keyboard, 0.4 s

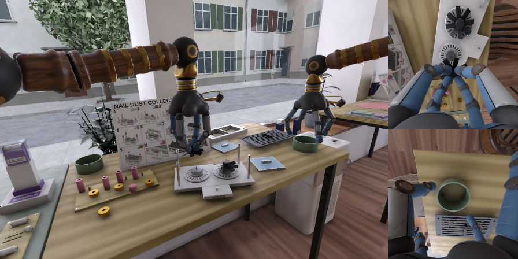R 493 295 786, 0 100 0, -97 0 26, 116, tips 0 -68 179, 146 0 157, 0 68 179, -143 0 160. L -25 236 560, 0 100 -1, 90 0 -43, 17, tips 0 18 178, 18 0 179, 0 -18 178, -18 0 178. Base. Camera 378, -2 31 95, 100 6 0

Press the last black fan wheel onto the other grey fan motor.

L> d13 f30 w11 x15 middle 1 0 0 ring -1 -1 1
